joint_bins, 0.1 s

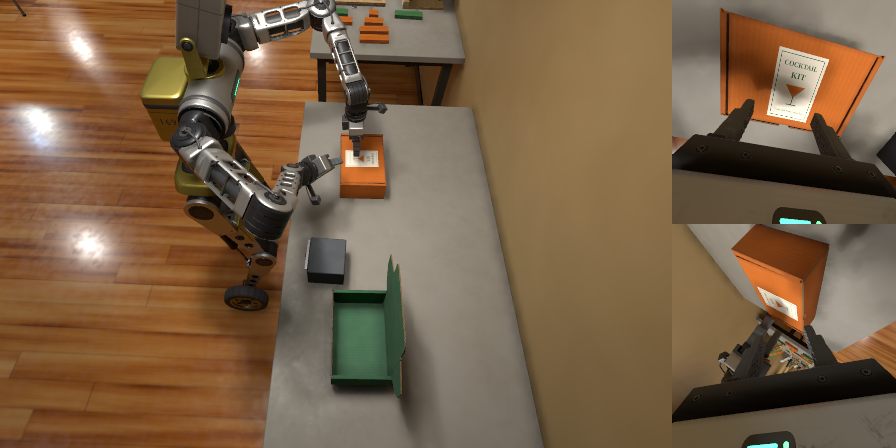R joints 102 48 -139 136 164 32 46, 376 -57 164, 51 68 -53, -71 -1 -71, 55. L joints 99 22 -114 95 94 -68 72, 455 69 137, 6 0 -100, 2 -100 0, 80. Torso joints 435. Base. Camera 402 -887 1117, 0 54 -84, 100 3 1

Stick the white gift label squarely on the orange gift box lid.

145 127 119 134 129 126 136 185 137 142 128 145 127 125 130 185 127 128 128 128
